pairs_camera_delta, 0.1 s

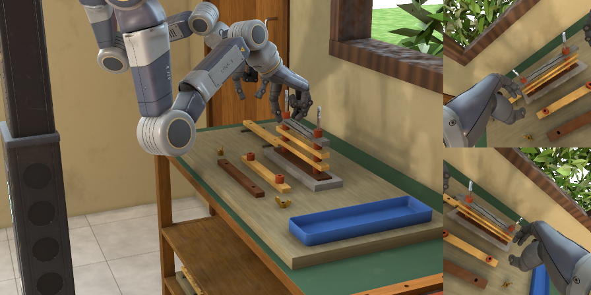R 157 -75 1611, 1 92 38, 92 -15 35, 29, tips 15 25 124, 23 68 125, 6 70 125, -10 40 66, -22 39 59. L 77 -142 1810, 5 96 27, -95 13 -29, 30, tips 15 -24 124, 24 -70 125, 7 -69 125, -10 -41 66, -21 -39 59. Base. Camera 675, -2 -95 -32

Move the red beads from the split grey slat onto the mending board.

R: position x=+17 y=-24 z=+3 rotation rx=-0.8 ry=-6.6 rz=-2.5 grip=+2 thumb thumb_x=+0 thumb_y=-2 thumb_z=+0 index index_x=+1 index_y=+1 index_z=+0 middle middle_x=+0 middle_y=+0 middle_z=+0 ring ring_x=+0 ring_y=-1 ring_z=+0 little little_x=+1 little_y=+0 little_z=+0 | L: position x=+20 y=-20 z=-4 rotation rx=+0.6 ry=+6.4 rz=+3.1 grip=-4 thumb thumb_x=+0 thumb_y=-1 thumb_z=+0 index index_x=+0 index_y=+1 index_z=-1 middle middle_x=+0 middle_y=+0 middle_z=+0 ring ring_x=+0 ring_y=+0 ring_z=+0 little little_x=+0 little_y=+0 little_z=+0 | base forward=+0 left=+0 turn_left=+0.0
